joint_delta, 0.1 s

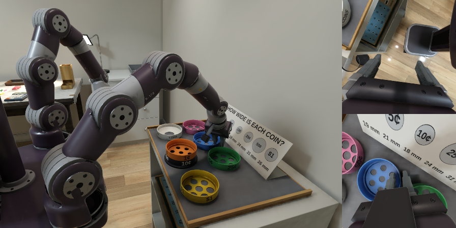R joints -2 42 9 79 20 27 -37, 634 -132 41, 42 17 -89, 39 -92 1, 22. L joints 24 1 15 132 30 41 39, 299 216 69, 3 -34 -94, -100 3 -5, 94. Torso joints 551. Camera 21 -601 486, 55 73 -40, 80 -60 1

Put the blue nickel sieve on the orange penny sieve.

R501503497496498509503478
